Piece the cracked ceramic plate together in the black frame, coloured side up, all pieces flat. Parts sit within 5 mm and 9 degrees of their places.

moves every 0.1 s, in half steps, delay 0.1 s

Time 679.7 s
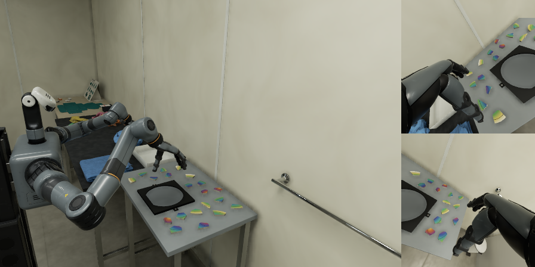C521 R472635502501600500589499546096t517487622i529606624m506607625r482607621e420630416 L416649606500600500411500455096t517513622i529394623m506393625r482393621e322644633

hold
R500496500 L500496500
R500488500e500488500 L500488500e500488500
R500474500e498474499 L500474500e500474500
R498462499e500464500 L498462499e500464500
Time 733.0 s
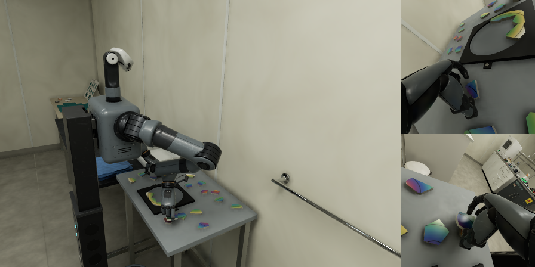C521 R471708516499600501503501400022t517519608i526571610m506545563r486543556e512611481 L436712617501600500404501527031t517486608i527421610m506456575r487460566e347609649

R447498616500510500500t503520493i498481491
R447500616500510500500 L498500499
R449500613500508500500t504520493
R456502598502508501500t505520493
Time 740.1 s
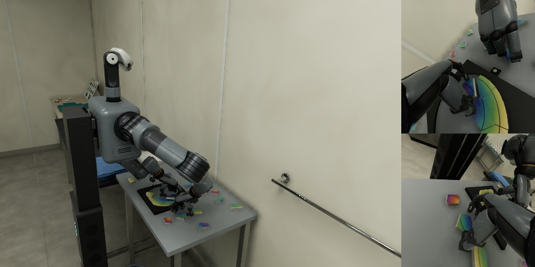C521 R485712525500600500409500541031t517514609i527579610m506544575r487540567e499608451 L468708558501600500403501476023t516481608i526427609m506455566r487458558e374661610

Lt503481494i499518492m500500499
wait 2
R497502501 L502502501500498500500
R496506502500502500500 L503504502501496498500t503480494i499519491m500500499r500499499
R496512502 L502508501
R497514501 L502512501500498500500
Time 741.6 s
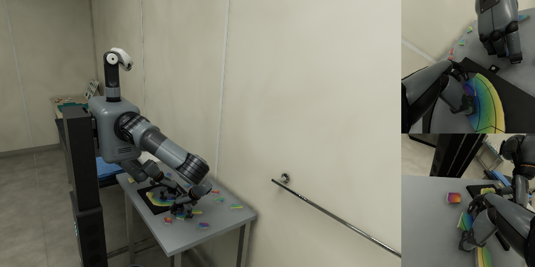C521 R485716525500600500409500542031t517514609i527579610m506544575r487540567e499611452 L468712557501600500404501474023t516481608i526427610m506455564r486457557e374662609

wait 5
R500502500t500505499i499495499 L500502500t501490497i499510496
Lt499500500i500501500
R500502500 Lt500501500i500499500
Rt500504500i499495500 Lt500502500i500498500
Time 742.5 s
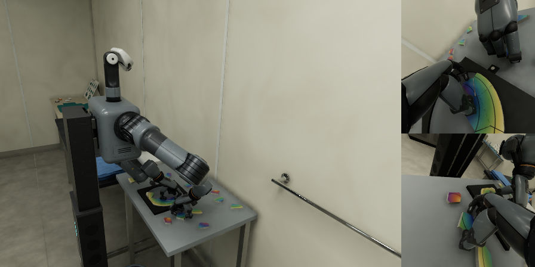C521 R485716525500600500409500542025t517517608i527575609m506544575r487540567e499611452 L468712557501600500404501474023t516481608i526427610m506455564r486457557e374662608

Rt501501500i500497500 Lt500503500i500497500
Rt501502499i500497499m500500499r500500499 Lt500504500i500496500
Rt501504499i500496499m500500498r500500498 L500492500t500504501
Rm500500497r500500497 L500484500
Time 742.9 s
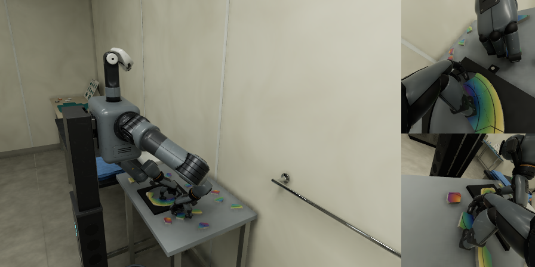C521 R485716525500600500409500542024t517518608i526573609m506544574r487540566e499611452 L468712557501600500404501474027t516484608i527424610m506455564r486457557e374662608

Rt501505499i500495499 L507480500500502500500t501501500m500501504r500501503
Rt501506499m500500498 L519482501500506500500m500500506r500502506
Ri500494498r500501499 L549482506500514500500t501499499m500500506r500502507e545498515
R500502500500498500500t501507499i500493498m500500498r500501498 L580484510500522500500i500500499m500500506r500501506e572494522
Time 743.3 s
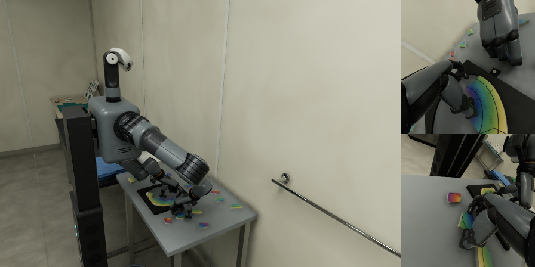C521 R485716525500600500409500542024t517518608i526573609m506544571r487540564e499611452 L470709557501600500403501475030t517486609i527422610m506456567r487458560e375662609

L613490515500532500500m500501505r500501504e596488525
R502500501t501509498i500492497 L633496516500538500500e612480524
R502492501 L641498515500542500500m500500502e620468522
R500484500t501510498i499491497m500500499r500500499 L643498516500542500500e623456517
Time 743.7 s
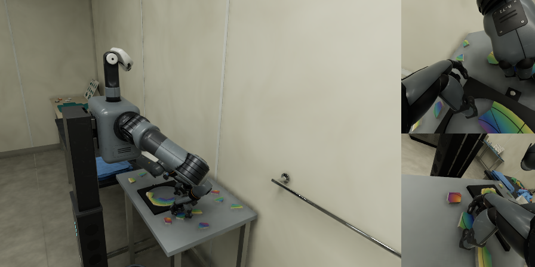C521 R485716525500600500409500541024t517518608i526573609m506544570r487541562e499611452 L488707559501600500400501493029t517485608i527422609m506457573r487460566e395659613

R496476502500502500500 L642498518498542499500
R490472508t502511497i499489496m500500499r500500499 L638500517498540499500
R478468522500508500500 L621508513498536499500
R464468536500514500500t502512497i499488496m500500499r500500499 L598516512499528497500
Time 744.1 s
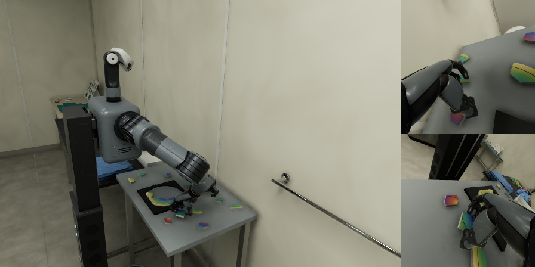C521 R484712526500600500409500542024t516519608i526573609m506544569r487541561e499608451 L518707562500600500403500524029t517485608i527422609m506456575r487460566e421648614

R450476551500526500500t502513496m500500498 L561522509499518497500
R441486559500536500500t503514496i499487495 L530522506499508497500
R436496563500550500500
R435500565500560500500t503515496i499486494r500501499 L502504501
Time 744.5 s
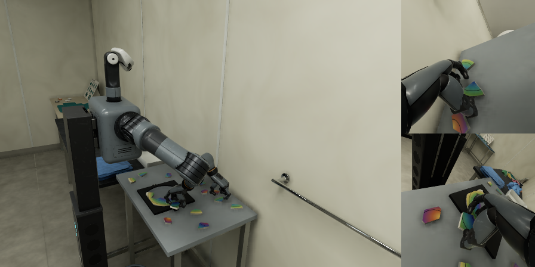C521 R475706536500600500418500557023t515519608i526573609m506544567r487541560e499610451 L537711564500600500409500542029t517485608i527422609m506456575r487460566e435640608

R436502563500566500500
R441502559503572499500t504516495i499484493m500501499r500501498
R443500556504580498500e372622468
R443502553502588497500t504517495i499483493m500500499e330632478 L497500501500502500500
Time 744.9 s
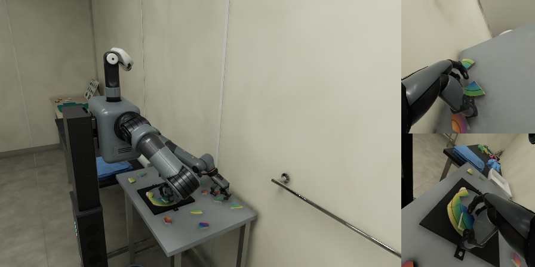C521 R461706550498600500452499588023t515519608i526573609m506544566r487542559e489625448 L537712564501600500409501542029t517485608i527422609m506456575r487460566e435640607

R447504551501590498500e304620499
R453506546501586498500t504519494i499482492m500500499r500500499e299592520
R464510536499572497500
R477512521499546497500
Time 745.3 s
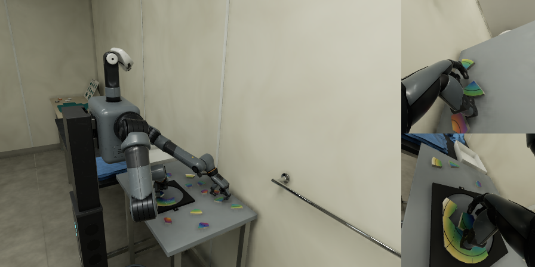C521 R451706561498600502513499599024t516519608i526573609m506544565r487542558e452650448 L537711564501600500409501542029t517485608i527422609m506456575r487460566e435640608

R490510508499522497500
hold
R500502500
Rt504520493m500500499
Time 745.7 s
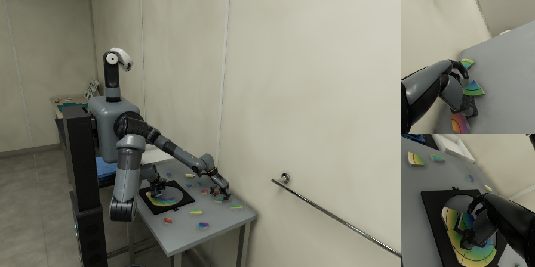C521 R448708564500600502535498594024t516519608i526573609m506545565r486542557e437654452 L537712564501600500409501542029t517485608i527422609m506456575r487460566e435640608

hold
hold
hold
hold
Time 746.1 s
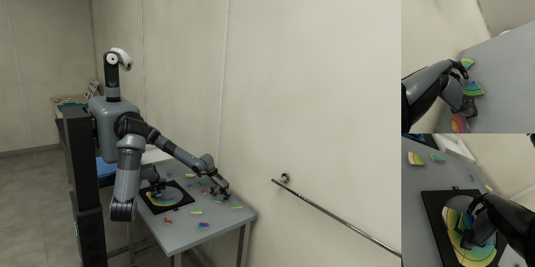C521 R448708564500600502534498594024t515519608i526573609m506545564r486542557e437654452 L537712564501600500409501542029t517485608i527422609m506456575r487460566e435640608

R500502500502504504500 L501504498
R499506502503508507500 L500506500500498500500
R499510502501508506500 L500510500
R500512500499504504500 L500512500
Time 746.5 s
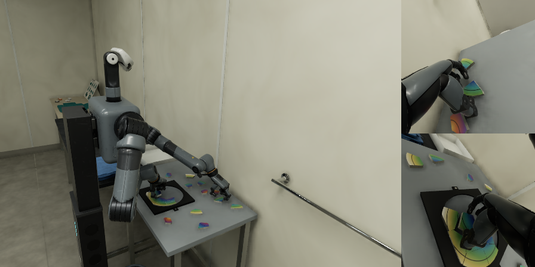C521 R448708565498600503537498593024t515519608i526573609m506545564r486542557e436654452 L537712564501600500409501542029t517485608i527422609m506456575r487460566e435640607

R500512500501502503500 L500510500
R500510500 L500506500
R498508499500502500500 L500504500
R498506496
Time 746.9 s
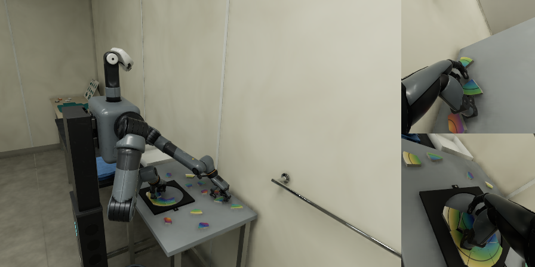C521 R448711565496600503539499592024t515519608i526573609m506545564r486542557e435654452 L537714564501600500409501542029t517485608i527422609m506456575r487460566e435641606

R496502492500504500500
R494500491500506500500
R496500495
hold
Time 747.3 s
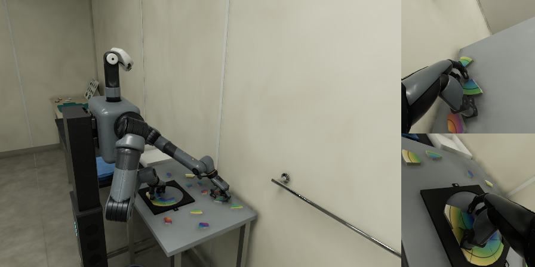C521 R447712563495600503542499591024t515519608i526573609m506545564r486542557e432653452 L537715564501600500409501542029t517485608i527422609m506456575r487460566e435641606

R500500500
hold
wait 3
R500500500t503510497i499490496 Lt500495499i500505500
R500502500t500499500i500499500 L499502497
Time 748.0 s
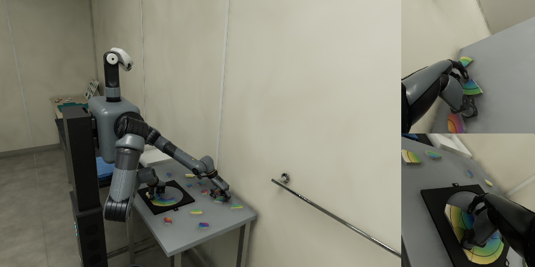C521 R447712563496600503542499591024t515519608i526573609m506545564r486542557e432653451 L537715564501600500409501542029t517485608i527422609m506456575r487460566e435641606

Ri500501500 Lt500495500i500505500
Rt500498500i500502500 Lt500497500i500505500
Rt500497500i500503500 Lt500498500i500505500
R500500500t500496501i501504500 Lt500498500i500505500
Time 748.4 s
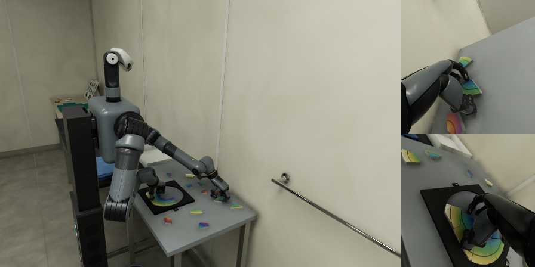C521 R447712563496600503542499591024t516518608i526573609m506545564r486542557e432653452 L537715564501600500409501542021t517480608i526428609m506456575r487460566e435641605

R500492500 Lt500497500i500505500
R501484498t500497501i500501500 Lt500498499i500503499
R505482496t500499500m500499503r500499503 Lt501491497i499509496m500500497r500499498
R514484493500498500500t501501500m500499507r500499505 Lt502484494i499515492r500500497
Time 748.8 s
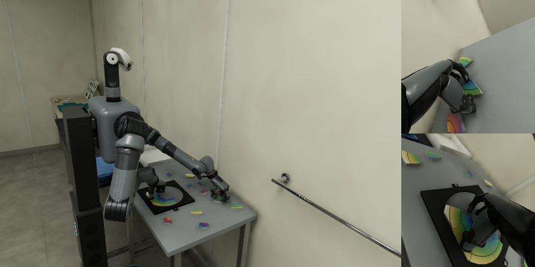C521 R447710563496600503542499591030t516514609i527577609m506545564r486542557e432653451 L537715564501600500409501542018t517479608i526432609m506456575r487460566e435641606

R539484481501494498500t501501499m500499507r500499505 Lt502483494i499516491m500500497r500500497
R564484468499492497500t501501499m500500506r500499505 Lt503481493i499519491m500500497r500500497
R589488456498488499500m500500504r500499505 Lt504481493m500500497r500500497
R605490447498484499500t501500500m500500503e603446453 L502502501m500500497r500500497
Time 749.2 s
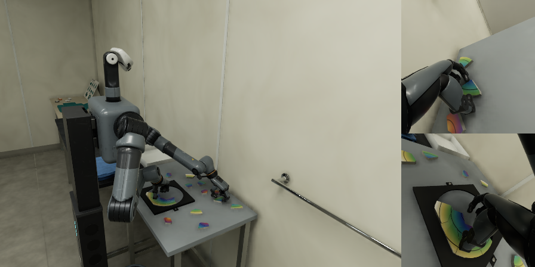C521 R454707559497600503539499592029t516515608i527577609m506543571r487541563e439650447 L537715564501600500409501542017t515478608i526432609m506456571r487460563e435641606

R614490444501484498500e610428453 Lm500500497r500500497
R617492443501484498500 L502500501
R615494442498484499500 L499494502m500500497r500499498
R613496443498484499500 L499484502
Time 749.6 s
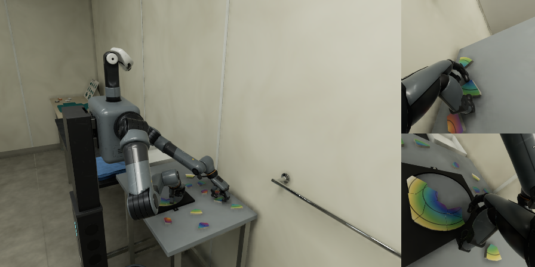C521 R477706547497600502528498596029t517515608i527577609m506543574r487540566e461636437 L537715564501600500409501542017t515478608i526432609m506456567r487460559e435641606

R611496444498484499500 L496478499500506500500
R609496445499484497500 L489476498500514500500t506480492i499517491m500499498r500499499
R606498446499484497500 L475474498500534500500
R602500448500484500500 L458474494500554500500t505483493i499514493r500499499
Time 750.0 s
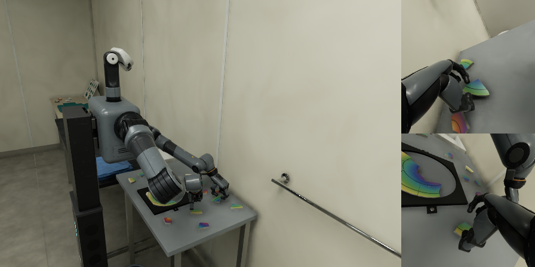C521 R501705535499600501516499599029t517515608i527577609m506543574r487540566e479615435 L536711564501600500411501546009t516473607i525439607m506456565r487458558e435640609

R590498454500488500500 L441482495500574500500t500493499i499506500r500499499
R579496461500490500500 L425490493499594502500t498511505i501494506m500501505r500501504
R544498477 L441494495499572502500t498506504i500499505m500501511r500502510
L474496495499532502500t499502503i500501504
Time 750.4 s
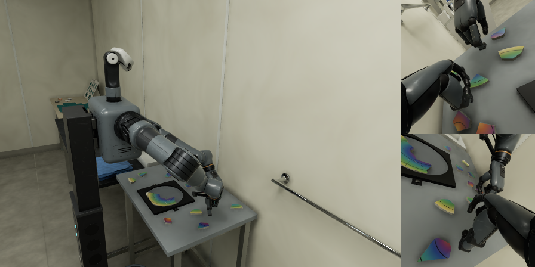C521 R522705524500600501506499600029t517515608i527577609m506543574r487540566e491599440 L524707563501600501445500584000t519462604i524448605m506456565r487458557e435634619

L495498497t500498501
Lt500496500i500503500
Lt500495500m500500501
hold
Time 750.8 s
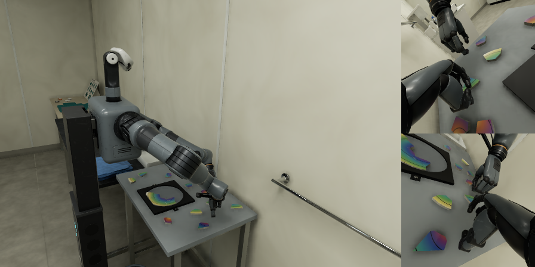C521 R523705523500600501506499600029t517515608i527577609m506543574r487540566e492598440 L521707562501600500458500591000t518464607i524449609m506456574r487459566e435633620

R500500500 L499500504t500504500i501491500
L496498509500502500500t500511500i502486500
L485498531501506498500t500515500i502482500
L472498560501510496500t500516501i502483500
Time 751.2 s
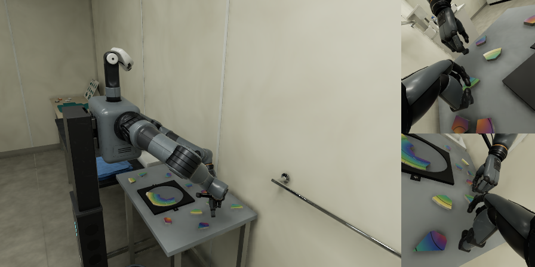C521 R523705523500600501506499600029t517515608i527577609m506543574r487540566e492598440 L521707563501600500458500591001t518466607i525441609m506456575r487459567e435633620

L461500592501516496500t500512501
L451500617501520496500
L442500630501522496500t500503499
L440500633499524494500e443482561
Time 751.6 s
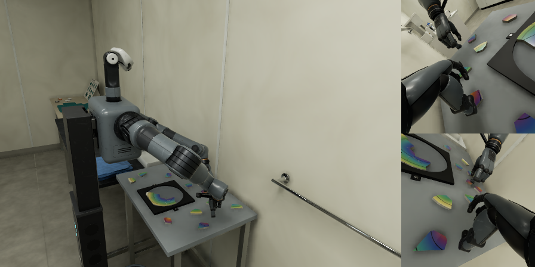C521 R523705523500600501506499600029t517515608i527577609m506543574r487540566e492598440 L514707581504600501468501595025t518482608i527425609m506456575r487459567e426632632

L443500633499524494500
L443502633501524496500
L447508623501522496500
L455516604499518497500
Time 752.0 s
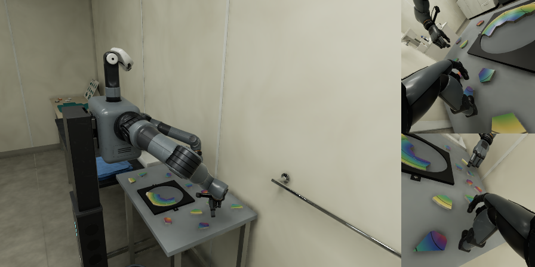C521 R523705523500600501506499600029t517515608i527577609m506543574r487540566e492598440 L503706606509600500483502599026t518483607i527424609m506456575r487459567e414629643

L467522574499512497500
L483524544501506498500
L493518517500504500500
L498508503
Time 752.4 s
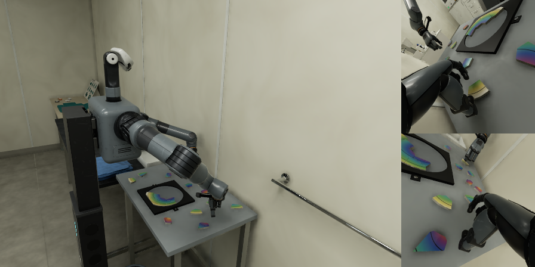C521 R523705523500600501506499600029t517515608i527577609m506543574r487540566e492598440 L495711626512599498495503600026t518483607i527424609m506456575r487459567e411629645

R500500500
hold
hold
hold
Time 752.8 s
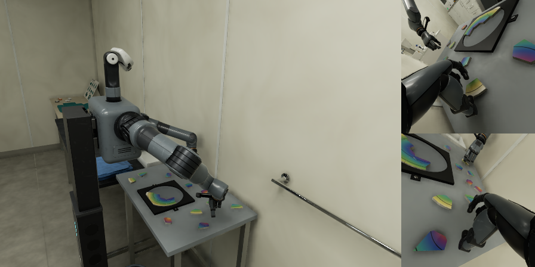C521 R523705523500600501506499600029t517515608i527577609m506543574r487540566e492598440 L495712627511599498496503600026t518483607i527424609m506456575r487459567e411629644

hold
hold
L498504499
L497508498
L497512498
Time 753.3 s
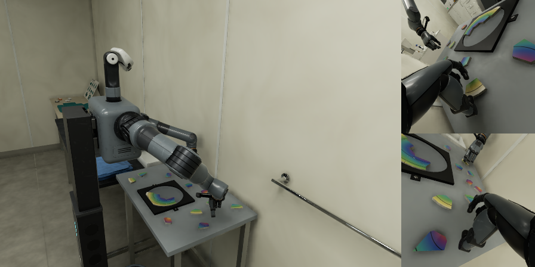C521 R523705523500600501506499600029t517515608i527577609m506543574r487540566e492598440 L494712627511599498496503600026t518483607i527424609m506456575r487459567e411629644

L498512499
L500510500
L500506500
hold
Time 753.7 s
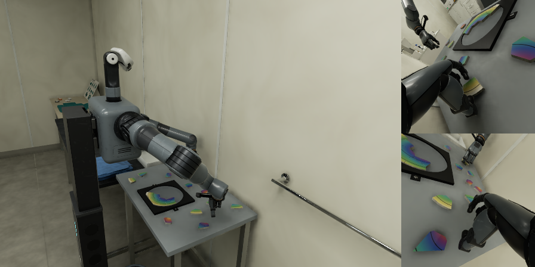C521 R523705523500600501506499600029t517515608i527577609m506543574r487540566e492598440 L494715627511599498496503600026t518483607i527424609m506456575r487459567e412630643

hold
hold
L499500502
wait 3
R500500507500496500500 L500502500500502500500t500495500i500505500
R501500517500490500500
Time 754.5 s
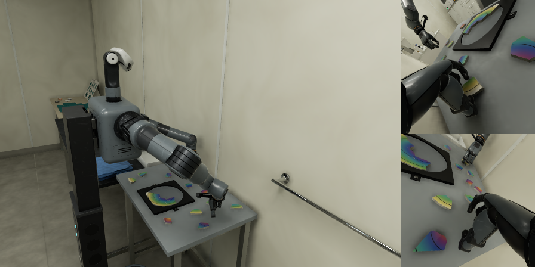C521 R523705523500600501506499600029t517515608i527577609m506543574r487540566e492598440 L494715627511599498496503600026t518483607i527424609m506456575r487459567e412631643

R503502543500478500500 L500502500i500505500
R505504568500464500500 L500502500t500498500i500505500
R505506597500448500500 Lt500499500i500503499
R505508611500440500500 Li500503498m500500498r500500499
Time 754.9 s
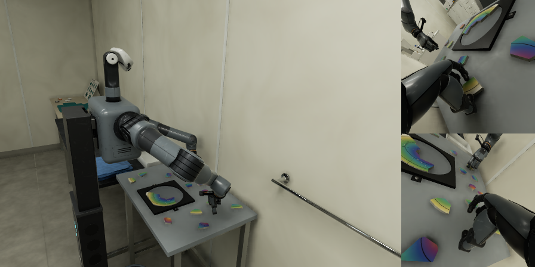C521 R524706531500600501490499599029t517515608i527577609m506543574r487540566e496604445 L494715627511599498497503600020t517479607i526429609m506456575r487459567e412631643

R505514604500444500500 Lt500496499i499504498m500500497r500500498
R504522584500454500500 Lr500500497
R502526554500470500500 Lm500500498
R501524527498484499500
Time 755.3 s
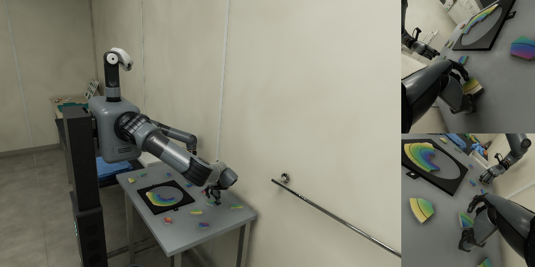C521 R525709550500600500455500589029t517515608i527577609m506543574r487540566e504619464 L494715627511599498497503600019t517479607i526430608m506456573r487459565e412631643

R500514507
R500504500501500498500
hold
L500500500
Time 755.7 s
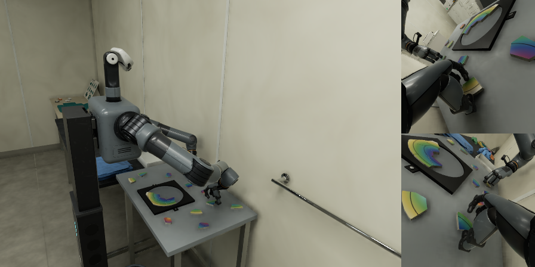C521 R526713556500600500445500584029t517515608i527577609m506543574r487540566e504622470 L494715627511599498496503600019t517479607i526430608m506456571r487459564e412631643

L500494500e500490507
L498484499
L496474495500496500500
L487470487500490500500t501495499i499506499m500500499r500500499
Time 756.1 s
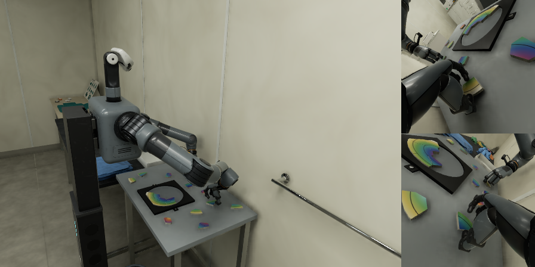C521 R526713556500600500446500584029t517515608i527577609m506543574r487540566e504622469 L494714627511599498497503600019t517479608i526430609m506456571r487459564e412629644

L465468470502476501500
L439470447502462501500t501494498i499507498m500500499r500500499
L416482425500446500500t501492498i499508497m500500499r500500499
L401492410499436502500
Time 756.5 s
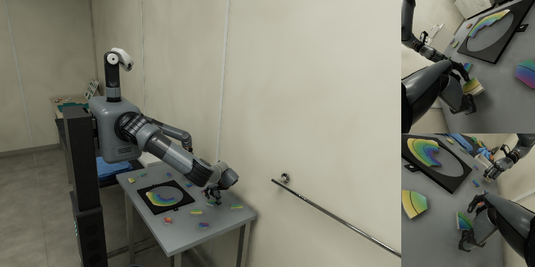C521 R526713556500600500446500584029t517515608i527577609m506543574r487540566e504622469 L489708622511599500484501599019t517479608i526430609m506456571r487459563e398626650

L403496407497438501500t501491497i499510496m500500499r500500499
L413498411496444499500
L418500414496446499500t502489497i499511496m500500498r500499499e381548447
L417498419498444499500
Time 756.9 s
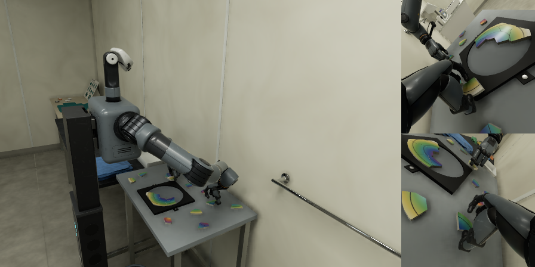C521 R525713556500600500446500584029t517515608i527577609m506543574r487540566e504622469 L466707603509600504439502579019t516479608i526430609m506456569r487459562e372626651

L416498420500442500500t502488496i499512495r500499499
L422502426500446500500
L431508437503454499500t503487495i499513494m500500499r500500499
L454512460503468499500
